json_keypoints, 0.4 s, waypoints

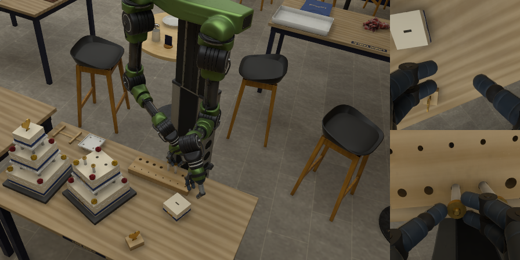R 136 102 831, 0 0 -100, 27 -96 0, 14, tips 0 -17 146, 12 15 147, -12 15 147. L 350 389 1032, 0 0 -100, 31 95 0, 38, tips 0 28 145, 12 -27 146, -12 -27 147. Base. Camera 1208 977 2293, -61 -44 -66, -64 77 7
{"right": {"points": [135.7, 102.5, 951.0, 131.1, 118.8, 831.0, 140.4, 85.7, 831.1], "thumb": [0.0, -16.6, 145.8], "index": [11.5, 14.6, 146.7], "middle": [-11.5, 15.3, 146.8]}, "left": {"points": [349.9, 389.0, 1151.6, 359.0, 416.2, 1031.5, 341.0, 361.4, 1031.6], "thumb": [0.0, 28.1, 145.1], "index": [11.5, -26.7, 146.3], "middle": [-11.5, -26.6, 146.5]}, "base": [0.0, 0.0, 0.000]}

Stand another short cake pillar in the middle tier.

{"right": {"points": [136.3, 102.8, 956.7, 133.6, 112.2, 836.7, 139.1, 92.9, 836.7], "thumb": [0.0, 0.0, 137.4], "index": [11.5, 0.1, 140.9], "middle": [-11.5, 2.5, 140.9]}, "left": {"points": [350.1, 388.7, 1151.6, 359.2, 416.2, 1031.5, 341.0, 361.1, 1031.6], "thumb": [0.0, 28.6, 144.9], "index": [11.5, -26.9, 146.3], "middle": [-11.5, -26.7, 146.5]}, "base": [0.1, -0.2, 0.000]}
